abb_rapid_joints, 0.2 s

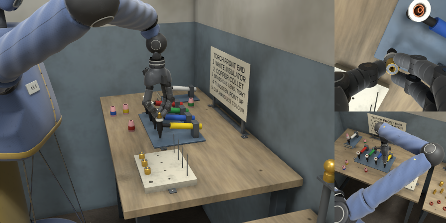R joints 121 26 -107 118 -76 23 142, 634 -45 138, 0 -1 -100, 78 63 -1, 7, tips 0 -16 177, 15 14 177, -15 12 178. Torso joints 538. Base. Camera 732 -1221 611, -5 93 -37, 100 4 -2
MoveAbsJ [120.8,26.1,-106.5,118.2,-75.6,22.9,142.0], vmax, fine, tool0;
g_MoveTo 7.0;
Set_thumb [0.0,-16.4,176.7];
Set_index [15.2,14.1,177.1];
Set_middle [-15.2,12.1,178.1];
Set_torso [537.6];
Set_base [0.0,0.0,0.0];

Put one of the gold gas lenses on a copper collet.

MoveAbsJ [120.0,26.3,-105.6,118.1,-76.1,22.8,155.8], vmax, fine, tool0;
g_MoveTo 8.4;
Set_thumb [0.0,-18.4,176.7];
Set_index [15.2,15.6,177.1];
Set_middle [-15.2,13.7,178.1];
